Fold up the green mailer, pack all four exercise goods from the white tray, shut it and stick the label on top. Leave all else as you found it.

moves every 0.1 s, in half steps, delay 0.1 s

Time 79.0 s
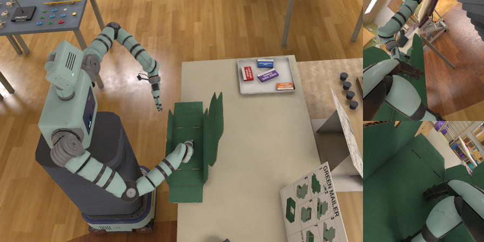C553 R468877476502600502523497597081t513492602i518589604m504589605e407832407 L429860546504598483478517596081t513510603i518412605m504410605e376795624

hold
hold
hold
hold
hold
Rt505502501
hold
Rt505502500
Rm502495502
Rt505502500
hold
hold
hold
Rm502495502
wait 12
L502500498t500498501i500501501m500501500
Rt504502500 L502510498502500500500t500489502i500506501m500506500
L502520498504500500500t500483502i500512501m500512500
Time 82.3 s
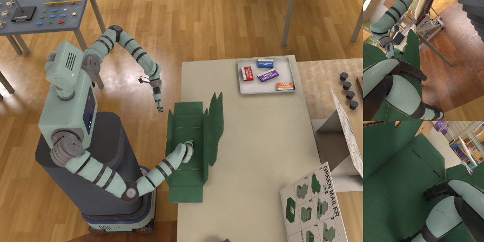C553 R468877476502600502523497597081t513492602i518589604m504590605e407832407 L430866546503599486478514597055t513493605i517427605m504424605e378799622

L504524498506502500500t501485498i500510499m500505499
L504524498504502500500t500498500i500502500m500503500
L502524496504502502500m500505500
L508518496t500504500
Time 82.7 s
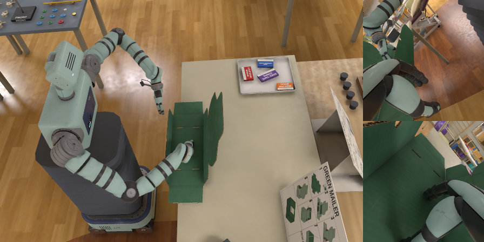C553 R468877476502600502523497597081t513492602i518589604m504590605e407832407 L430872545502599490480510597040t513485605i517434605m504430605e380803621

Rt504502501 L530492489502502500500
L556468485500504498500
L572468484498508500500
L582480484498510500500
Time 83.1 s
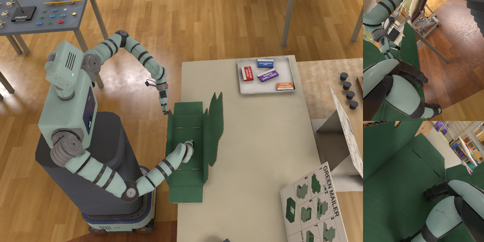C553 R468877476502600502524497597081t513492602i518589604m503590605e407832407 L439870543502600490482510598043t513488605i517433606m504432605e385805618

L579488472500510498500
L569494456500508500500m499500500
Rt502501500 L557504437500508500500m499494501
Rm504495504 L540514421502508498500m498488502
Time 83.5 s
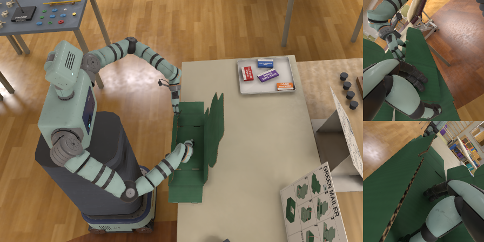C553 R468876477503600504524496597081t516493603i518589604m500589604e407832407 L454868537501599489490511599037t513488604i517433606m505446603e398810609

L520526412502512500500m498480504
R496530498t499500500m509497504 L502536410502516502500i500498500m498473506
Rt497497501 L484542418502516502500i500496500m496469507
Rt497496501m511501503 L479542438502510502500i500498500m496465507e515520468
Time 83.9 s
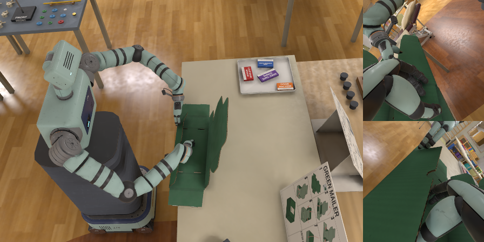C553 R467876476504600504525495597081t516493603i518589604m499586606e406833407 L454871520501599489502511599034t513488604i518434606m505449601e407816598

R498524498t498497501m508500502 L502520500502494502500m495472502
Rt498499500m506500501 L525498561502478500500m495481499
Rt498499499m505499501 L526490593502478500500i500501500m494490499
Rt499497499 L519486604502486500500m494502500
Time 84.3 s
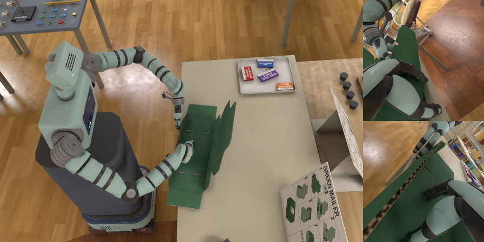C553 R468877476502600503525497597081t512492604i518589604m504592606e407832407 L456875523501599489497511599053t513488604i518432605m505413605e407817598

Rt500496499 L534490597500486500500m494507500
R494524498m505495501 L556496585500480500500m497509500
Rt501496499m504495501 L574498566502472500500m499512500
R492524496 L587498550502468500500m500512500
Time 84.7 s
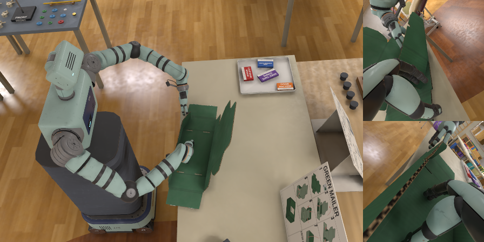C553 R468877476502600503525497597081t512490603i518589604m505591605e407832407 L465873544502599489485511598049t513488604i518433605m500421605e402814604

L595500536500472500500m502511500
Rt502497499 L599500524502478500500m503506500
L598498510502488498500m503503500
Rm503495502 L594498500
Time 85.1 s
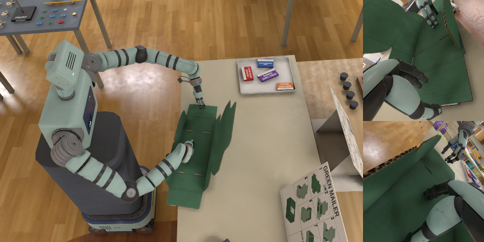C553 R468877477502600503525497597081t512490603i518589604m504591605e407832407 L486873551503599489467511594043t513488604i518433605m502432605e410815595

L559496473
Rt502498499 L519492444m501500500
R492522496t502498499m503495502 L477486453504500498500e487496530
Rt503498499 L437484475502502500500e460496577
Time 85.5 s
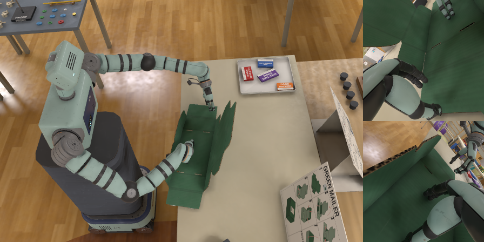C553 R468877476502600503524497597081t512490603i518589604m504591605e407832407 L496872543504599490467511594043t513488604i518433605m503433605e420814579

Rt504497499m503494502 L418484484500504500500e452494583
L418484480498504500500
Rm503494503 L425486464
L437492445
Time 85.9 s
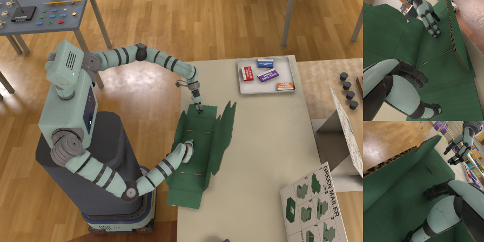C553 R468877477502600503524497597081t512490603i518589604m504590605e407832407 L480869539504599491469510594043t513488604i518433605m504433605e411812596

R492524494m503494503 L460504431500496502500
L486516422500492502500
R494524496 L508524422498488502500
Rt504497499m503493503 L522528427498484500500
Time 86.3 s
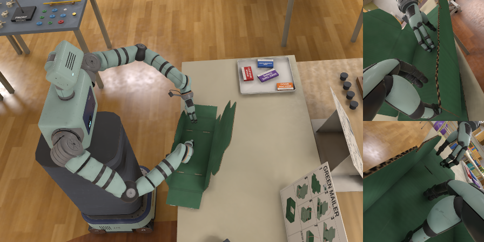C553 R468877476502600503524497597081t512490603i518589604m504591605e407832407 L473871523504599491465510593043t513488604i518433605m504433605e411812596

L519522458500492498500
Rt505497499 L506510498500506498500
Rm502493502 L495498544500514500500
L490492578500516500500
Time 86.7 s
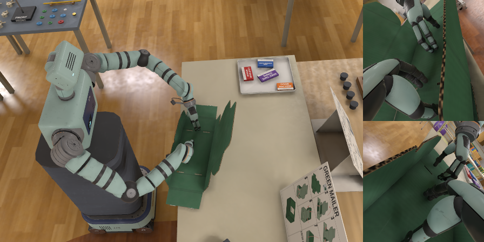C553 R468877476502600503524496597081t513489603i518589604m504591605e407832407 L476875518504599490463510592043t513488604i518433605m504433605e414815589

Rt505498499m502492502 L490490592
Rt505497498 L490488596500498500500e467482551
Rt503497498 L486466570504498502500
Rt502496498 L479438533506504502500
